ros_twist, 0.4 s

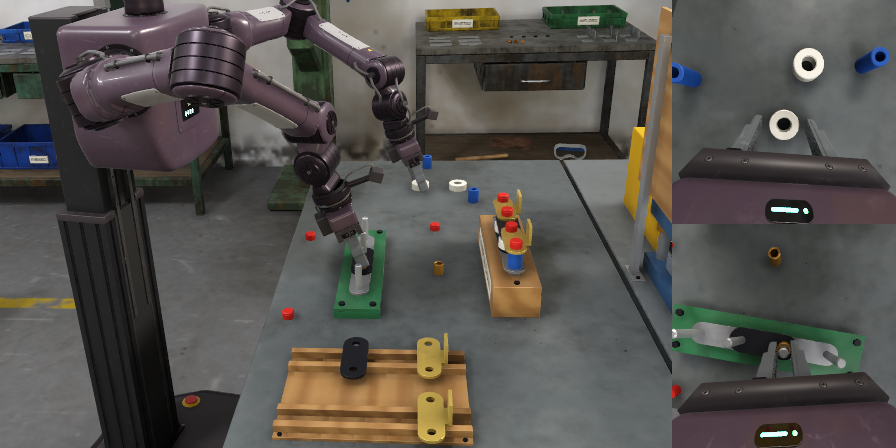R 467 -71 53, 31 14 -94, 41 -91 0, 18. L 497 418 19, 31 14 -94, 41 -91 0, 62. Base. Camera 769 -1266 684, -25 87 -41, 96 26 -4

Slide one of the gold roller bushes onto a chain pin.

right_twist: {linear: {x: 0.000, y: 0.002, z: -0.005}, angular: {x: 0.00, y: -0.01, z: 0.00}}
right_gripper: {position: 0.031}
left_twist: {linear: {x: 0.000, y: 0.000, z: 0.000}, angular: {x: 0.00, y: 0.00, z: 0.00}}
left_gripper: {position: 0.022}
cmd_vel: {linear: {x: 0.000, y: 0.000}, angular: {z: 0.000}}
